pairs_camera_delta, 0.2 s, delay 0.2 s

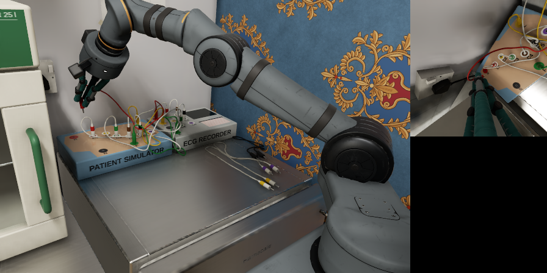R -327 -102 847, -55 52 65, 82 16 55, 13. Camera 451, 5 -91 -41

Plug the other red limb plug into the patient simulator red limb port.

position x=-34 y=+49 z=+29 rotation rx=+4.3 ry=-2.6 rz=+3.4 grip=-6
